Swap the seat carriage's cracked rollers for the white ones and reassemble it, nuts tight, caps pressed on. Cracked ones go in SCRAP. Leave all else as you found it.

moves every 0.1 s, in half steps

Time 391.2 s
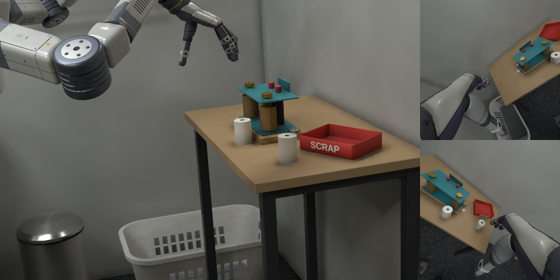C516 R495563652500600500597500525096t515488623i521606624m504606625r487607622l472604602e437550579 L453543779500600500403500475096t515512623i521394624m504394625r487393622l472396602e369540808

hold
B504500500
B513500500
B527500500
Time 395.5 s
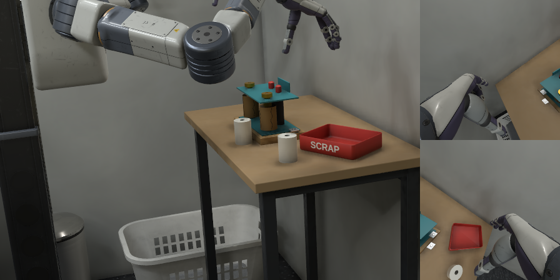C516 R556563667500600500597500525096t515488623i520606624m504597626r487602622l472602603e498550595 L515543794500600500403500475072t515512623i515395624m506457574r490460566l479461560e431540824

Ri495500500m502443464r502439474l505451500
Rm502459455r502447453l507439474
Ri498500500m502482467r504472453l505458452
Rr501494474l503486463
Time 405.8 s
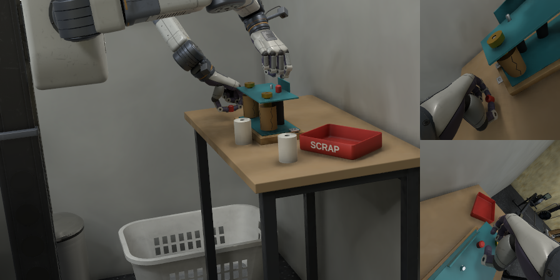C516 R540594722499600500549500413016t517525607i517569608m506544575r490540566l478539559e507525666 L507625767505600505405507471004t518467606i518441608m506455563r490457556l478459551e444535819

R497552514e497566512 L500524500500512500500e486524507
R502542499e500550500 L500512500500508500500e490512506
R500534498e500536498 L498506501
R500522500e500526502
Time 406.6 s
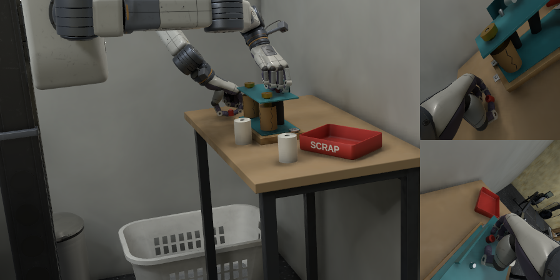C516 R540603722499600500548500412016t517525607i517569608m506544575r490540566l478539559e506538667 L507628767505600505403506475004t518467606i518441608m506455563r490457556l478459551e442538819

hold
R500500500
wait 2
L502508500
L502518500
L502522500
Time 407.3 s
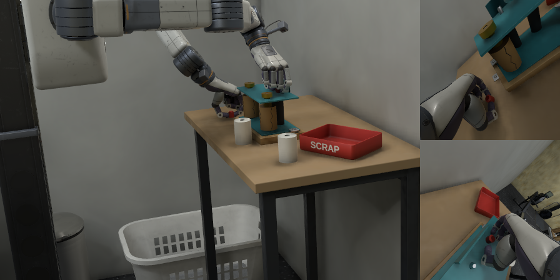C516 R540603722499600500548500412016t517525607i517569608m506544575r490540566l478539559e506538667 L507630767505600505403506475004t518467606i518441608m506455563r490457556l478459551e442539819

L502518500501498502500
L502510500
hold
hold
hold
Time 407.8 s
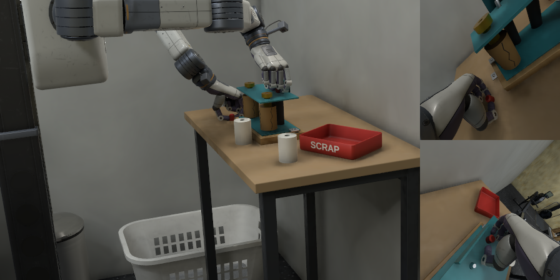C516 R540603722499600500548500412016t517525607i517569608m506544575r490540566l478539559e506538667 L507631767504600506403506475004t518467606i518441608m506455563r490457556l478459551e443540818

R500500500500496498500t501505500i500495500 L500500500500498500500t500498499i501504498
R500500500500494498500 L500500500500496500500t501500500i500501500
Ri501495500 Lt500502500i500498500
Rt500502500i501495500 Lt500505500i500496499
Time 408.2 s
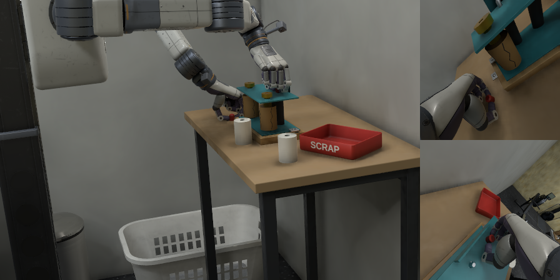C516 R540603722500600500551500414009t518530607i518564608m506543574r490540566l478539559e506538667 L507631767504600506404506473006t519469607i518439608m506455563r490457556l478459551e444540818

Ri501495500 Lt499510500i499489499m500501503r500501502l500501501
Rt500502500i500495500 L500498500t498512500i498487499m500501507r500500504l501503503
Rt500503500i499500500 L500484500t498510500i499492500m500502507r500501504l500502505
Rt500504500 L500468500500502500500t498506500m500500506l500501503
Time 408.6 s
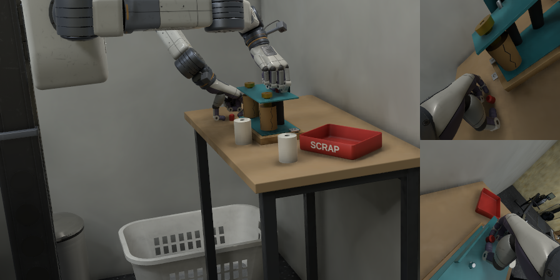C516 R540603722500600500551500414005t517532607i518561608m506543574r490540566l478539559e506538666 L507630767504600506404506473024t517481606i517427608m506457570r490458560l478461555e443540818

Rt501503498i501495498m500500499 L500456502500514500500t499499500m500500505r500503504l500500502
Rt501509494i502487493m500500497r500501498l500500498 L498454501500530500500t500497500r500502504l501500502
Rt502516490i504481489r500500497l501500497 L497458505501550502500r500501505e450466530
Rt502518490i504481488m500500497r500500497 L494462509501568504500r500500502l501500502e437470533
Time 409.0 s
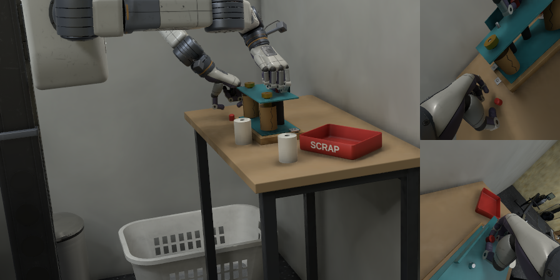C516 R540603722500600500551500414003t518533606i518559608m506544572r490540564l479539557e506538666 L507622768504600505400505495022t516479606i517427608m506457574r490460565l479461557e438534822

Rt502519489i504481488m500500497r500500497l501501497 L491466512501578506500r500500502l500500502e435474532
Rt501515492i503484491m500500497r500500497e500500498 L491468514501580504500e450464521
Rm500500497r500500497l500500498 L493472511501568502500l500500501e475450509
Rt502517491i503482489m500500497r500500497l500500498 L496478509501556502500e501436496
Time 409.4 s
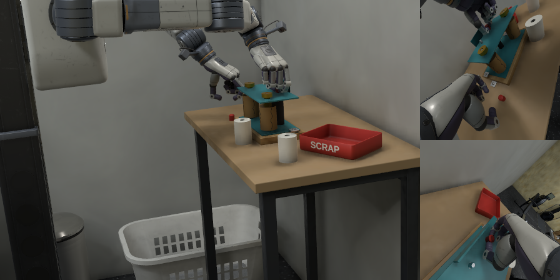C516 R540603722500600500551500414003t518533606i519559608m506544568r490540560l479540554e506538666 L505616770504600504409502542022t516479606i517427608m506457574r490460566l479461559e428528826

Rt502518489i503480487m500500497l500500498 L496482507499548504500e518430486
Rm500500497r500501497l500501498 L496484509501542504500e521434482
Rm500500497l500501498 L498484510501538502500e511456488
Rm500501498 L498484510502536500500
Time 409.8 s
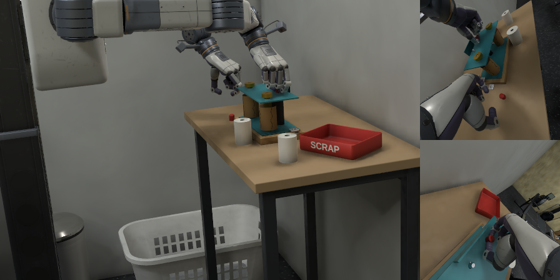C516 R540603722500600500551499414003t518533606i519559608m506544564r490541557l478541552e506538666 L505613771503600504422500563022t517479606i517427608m506457574r490460566l479461559e431516824

Rr499501499l500501499 L496488507500534502500
L494488507500536502500
R501498502 L492484508499546504500e478556515
R501496502m500501499r500502499 L491476512501562504500e485552511
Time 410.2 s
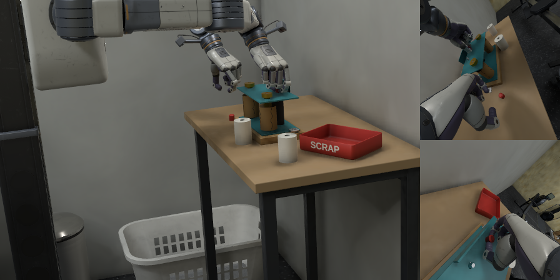C516 R540603722500600500551500414004t518533607i519559608m506545563r490542556l478542551e506538666 L504609773503600503443499582022t517479606i517427608m506457574r490460566l479461559e427523826

R501492502 L491470514499576504500e501536502
R501490502 L490468516500582502500
R501486502 L491468514500582502500
R501482502 L488468516501582502500
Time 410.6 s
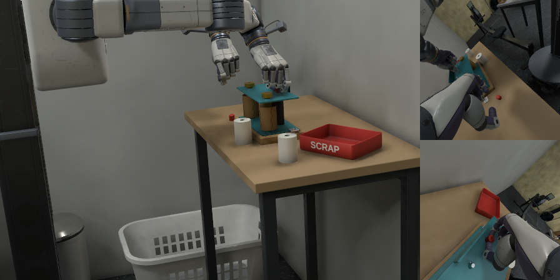C516 R540602722500600499551500414004t517533607i519559609m506545562r490543556l478542551e507538666 L502603776503600502492498600022t517479606i517427608m506457574r490460566l479461559e429528826

R501480502 L486470517501582504500e546494480
R500486502 L488470518501582504500e553490475
R500494500 L490472518501582504500e549486474
L492472517501582502500e549486472
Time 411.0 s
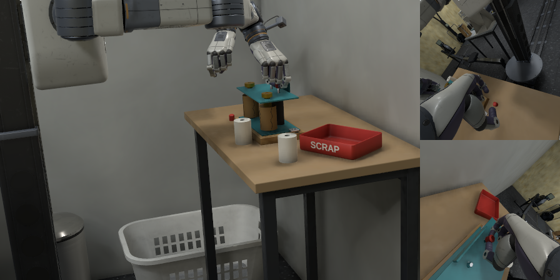C516 R540600722500600500551500414004t518533607i519559609m506545562r490543556l478542551e507536666 L499598779502600501544499590022t517479606i517427608m506457574r490460566l479461559e438527822

L490472518501582502500e548486472
L488470518501582502500e541478473
L487472520501580502500e537476474
R500500502 L487472520501580502500e530474476
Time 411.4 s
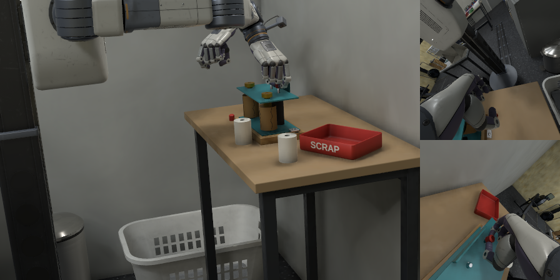C516 R540599722500600500551500414004t518533607i519559609m506545562r490543556l478542551e507536666 L497592782501600500584499555022t517479606i517427608m506457574r490460566l479461559e446523817

L487472522501580502500e523476481
L485474521501580502500
L487478520500574502500
L488482518500562502500
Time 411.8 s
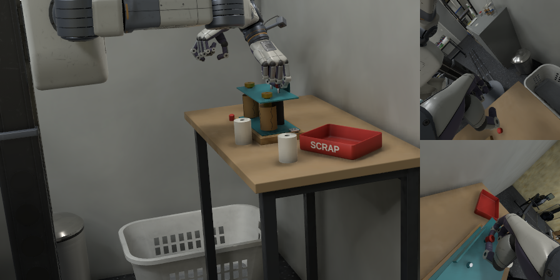C516 R540599722500600500551500414004t518533607i519559609m506545562r490543556l478542551e507536666 L494587786500600500600500507022t517479606i517427608m506457574r490460566l479461559e449520814

L491488514500546502500
L493494511502532500500
L496498507502520500500
hold
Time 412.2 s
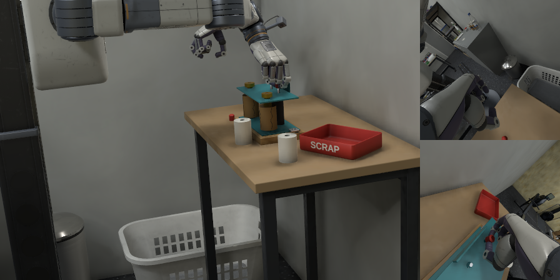C516 R540599722500600500551500414004t518533607i519559609m506545562r490543556l478542551e507536666 L493586788500600500599500487022t517479606i517427608m506457574r490460566l479461559e448519814

hold
R500498500
R500492500500498500500t502515492i503484489
R499484498500496500500t502512493i502486490
R496476491500490498500t502510495i503488492e508472483
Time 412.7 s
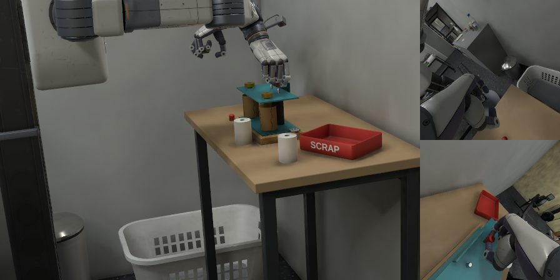C516 R540598722500600500552500414004t518533607i519559609m506545562r490543556l478542551e507535666 L493586788500600500599500487022t517479606i517427608m506457574r490460566l479461559e448519814

R494470482499484498500t501509496i501489493e511456472 Le500492498
R488468471499478498500t500508496i498490493e512448456
R484466463498474500500t500507496i498491494e512446447
R481468457498472500500i502492495e510444439
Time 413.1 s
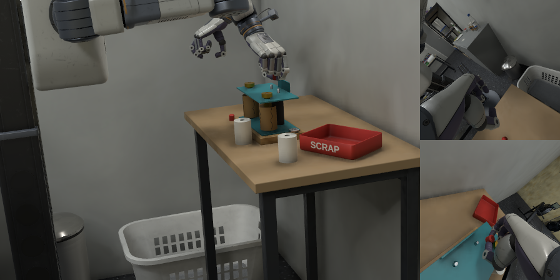C516 R538593718502600499562498422004t518533606i518558608m506545562r490543556l478542551e509527658 L493586788499600500599501487022t517479606i517427608m506457574r490460566l479461559e449518814

R480470452498470500500t500506497e509448436 L503498497
R479480448496470499500 L507500487
R477486448496470499500t500505498i501493496 L516500473
R478494446498472500500 L532500450
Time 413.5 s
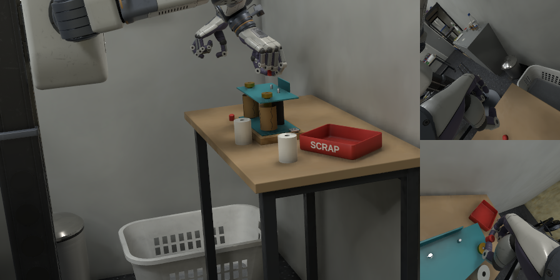C516 R534588708503600498576496436004t518533606i519559608m506545562r490543556l478542551e511519646 L494586786500600500599500487022t517479606i517427608m506457574r490460566l479461559e450518813

R478502446498472500500 L547500431
R480512446498472500500 L557500415e566502437
R479520448496470499500 L560502407498500500500e568504429
R480528452496470499500 L563504406e567506421
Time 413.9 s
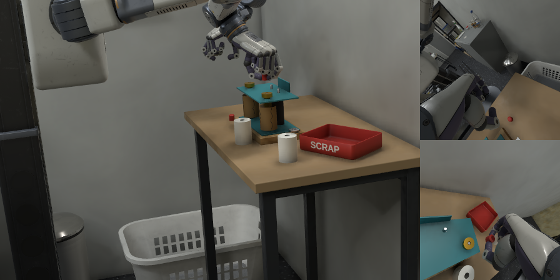C516 R530589698504600497587495451004t518533606i518559608m506545562r490543556l478542551e511517633 L504586771499600500599501487022t517479606i517427608m506457574r490460566l479461559e462518802

R481534457496470499500 L561508405e564516418
R482540463498472500500 L563514406e562518410
R483546465499472498500e497526452 L560522409e556526408
R487550468499470498500e496532456 L551534421e546528414
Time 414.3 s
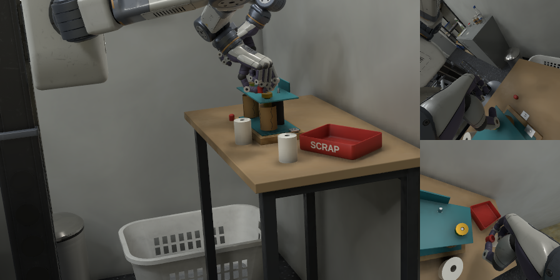C516 R527597690506600496595493469004t518533606i518559608m506545562r490543556l478542551e510519624 L516589754499600500599501487022t517479606i517427608m506457574r490460566l479461559e474522785

R488552473496470499500 L539546439
R489552477496470499500 L522552466
R490554479496472499500 L509552488
R490556481496472499500 L502542500
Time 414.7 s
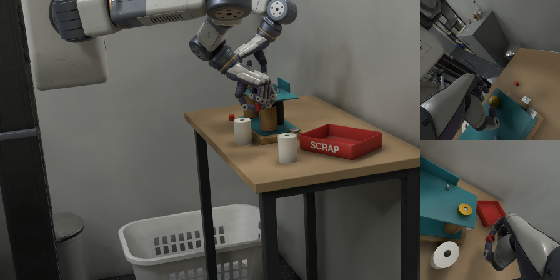C516 R525607685507600495599492488004t518533606i518559608m506545562r490543556l478542551e509524617 L521598745499600500599501487022t517479606i517427608m506457574r490460566l479461559e479529775

R491558484496470499500 L500532500
R493558484496470499500 L500520500
R495556487498472500500 L500512500
R494552488498474500500
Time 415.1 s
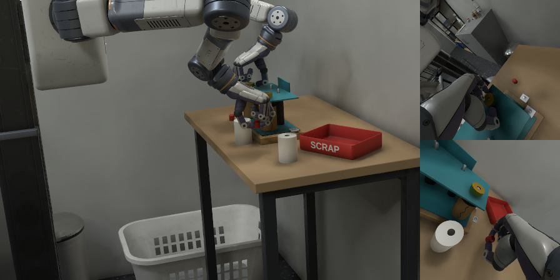C516 R523616683509599494599492506004t518533606i518559608m506545562r490543556l478542551e509529613 L521602745500600500599500487022t517479606i517427608m506457574r490460566l479461559e479532775

R496546491498476500500
R497538493496480499500
R499530496498484500500e495522487
R499524498498488500500e494528482
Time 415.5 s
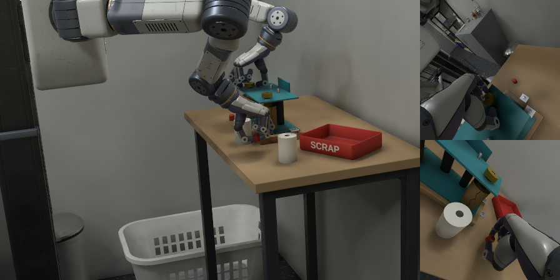C516 R523625681510599494597492522004t518533606i518559608m506545562r490543556l478542551e508532611 L521603745500600500599500487022t517479606i517427608m506457574r490460566l479461559e479532775

R499518498500492500500e493526484
R499512498500496500500e496516491
R500502500500498500500
R500500500
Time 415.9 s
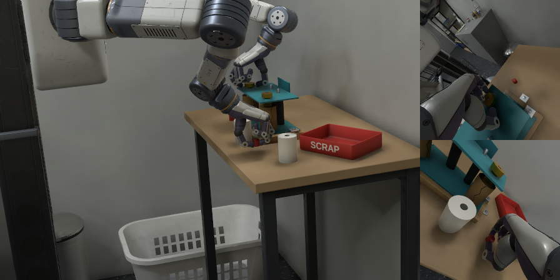C516 R523628681510599494596492526004t518533606i518559608m506545562r490543556l478542551e507536609 L522602745500600500599500487022t517479606i517427608m506457574r490460566l479461559e479531775

hold
hold
R500510500502500500500t499504498
R500518500504500501500
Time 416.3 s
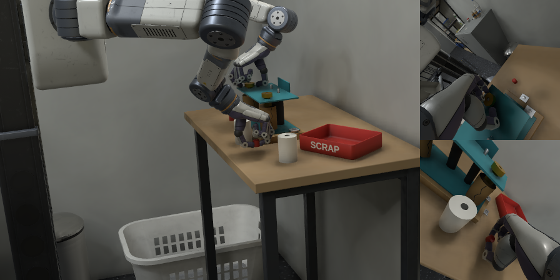C516 R523629681510599494596492526004t518533606i518559608m506545562r490543556l478542551e507536609 L521603745500600500599500487022t517479606i517427608m506457574r490460566l479461559e479532775

R498522500
R500516500504500501500
hold
R500504500
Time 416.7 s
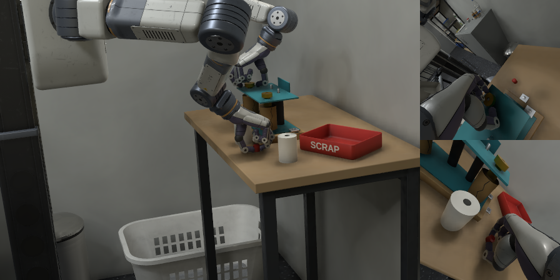C516 R522632681509599496596492526004t518533606i518559608m506545562r490543556l478542551e507539608 L521603745500600500599500487022t517479606i517427608m506457574r490460566l479461559e479532775

hold
hold
hold
R500502500500498502500t500503499i501494497 L500502500500498498500t500495500i500505500
Rt500501500i500498499 L500502500500494498500
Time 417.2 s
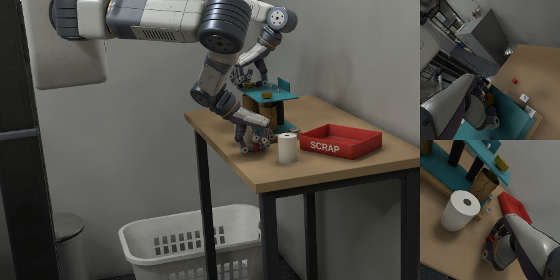C516 R522632681509600496596492526004t518533606i518559608m506545562r490543556l478542551e507539608 L521603745500600500599500488018t517477606i517430608m506457574r490460566l479461559e479532775

R500500498500496500500t500499500i500501500 Lt501496500i501505500
Rt500496501i500503500 L502500500500494500500i501505500
Rt500494501i500504500 L500500500500494500500t500503500i500505500
R500498500t499486500i499514499m500499505r500498504l500498504 L500500500500492500500t500502500i500501500
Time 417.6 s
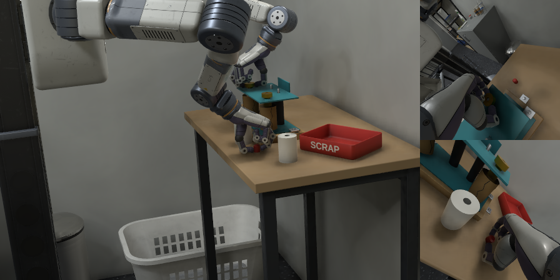C516 R522632681509600496596492528009t518530606i518562608m506545562r490543556l478542551e506538608 L521603746500600500600500491014t517475607i518434608m506457574r490460566l479461559e479532776

R500484502t498485500i498511499m500499506l500499503 L500500500500488500500t500495498i501506497m500500499r500500498l500500499
R500468500500504500500t499488500m500500506r500498507l501498506 L502500500500480500500t501487496i502511494m500500497r500500497l501499498
R501454496502516500500t500499500m500500506r500500504l501499504 L502500500500460500500t502484494i503515492r500500497l501499497e494500515
R498450491502534499500t500504500m500499505r500500504l500500503 L501498502500438500500m500500497r500500497
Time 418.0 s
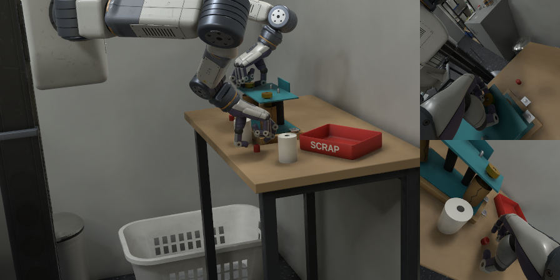C516 R522625680509600497597492522026t516517607i517573607m506544571r490541563l479539557e506535607 L522603746501600500599499510011t517472606i518436607m506457571r490460563l479460557e478532777

R495452485504556499500i500499500m500499504l500500502 L501498502500410500500t502484494i503516492m500500497r500500497l500500498
R493460476506572499500t500503500r500500502 L499500504500390500500m500500497r500500497l500500498e464504576
R493466470508582500500 L499500504500378500500m500500497r500500497l500500498
R490468465506584499500r500499501l501500501 L499498504500372500500i502517492m500500497r500500497l500499498e440492601
